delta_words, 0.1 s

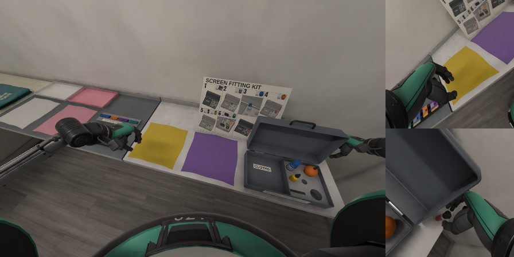R 636 528 305, 0 100 0, 0 0 100, 34, tips 15 22 124, 24 71 126, 7 71 125, -10 40 66, -22 39 60. L -244 451 291, 1 100 -1, -38 0 -92, 27, tips 16 -26 125, 24 -67 125, 7 -68 126, -10 -41 66, -21 -40 59. Base. Camera 604, 0 77 64, 100 0 0

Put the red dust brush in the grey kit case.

R left 1 down 13 tipaway 0 open 1t500500500i500500500m500500500r501500500l500500500 L right 0 open 1t500500500i500500500m500500500r500500500l500500500 B500500500
